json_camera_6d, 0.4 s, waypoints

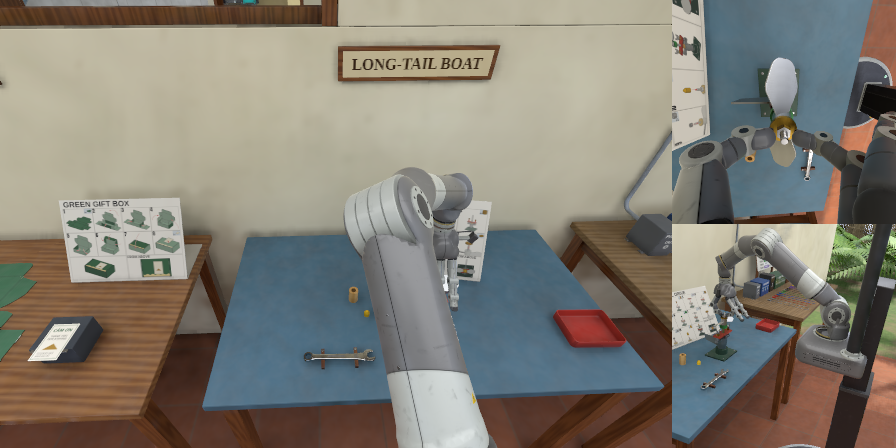R 274 151 930, 0 82 57, 0 57 -82, 19, tips 0 -22 158, 30 122 159, 0 20 161, -30 122 159. Base. Camera 928, 0 -78 -63
{"arm": {"position": [0.274, 0.151, 0.930], "rotation": [1.000, 0.005, 0.000, -0.002, 0.572, -0.820], "gripper": 0.019, "thumb": [0.000, -0.022, 0.158], "index": [0.030, 0.122, 0.159], "middle": [0.000, 0.020, 0.161], "ring": [-0.030, 0.122, 0.159]}, "base": [0.000, 0.000, 0.000]}

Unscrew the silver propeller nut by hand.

{"arm": {"position": [0.275, 0.152, 0.930], "rotation": [1.000, -0.002, 0.007, 0.007, 0.571, -0.821], "gripper": 0.009, "thumb": [0.000, -0.017, 0.158], "index": [0.030, 0.124, 0.157], "middle": [0.000, 0.014, 0.161], "ring": [-0.030, 0.124, 0.157]}, "base": [0.000, 0.000, 0.000]}
